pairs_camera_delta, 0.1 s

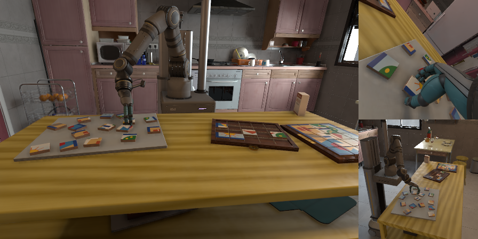R -193 1 745, -1 95 32, 23 32 -92, 51, tips 12 7 105, 18 71 105, 3 71 105. Base. Camera 1095, 2 -94 -33

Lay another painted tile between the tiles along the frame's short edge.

position x=+0 y=+1 z=+0 grip=-12 thumb thumb_x=+0 thumb_y=+8 thumb_z=+0 index index_x=+0 index_y=-8 index_z=+0 middle middle_x=+0 middle_y=-8 middle_z=+0 | base forward=+0 left=+0 turn_left=+0.0
